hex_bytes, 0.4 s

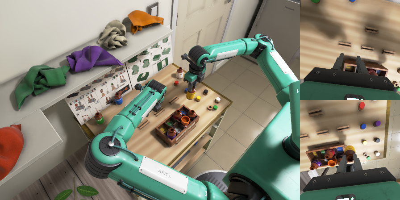R 201 756 674, 1 100 0, 74 -1 68, 21. L -22 808 559, -14 98 14, 73 0 68, 41. Base. Camera 953, -2 79 62, 100 3 0

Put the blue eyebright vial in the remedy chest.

79E36E770800800800E38CA576792B7FDA257FBA0F800800800
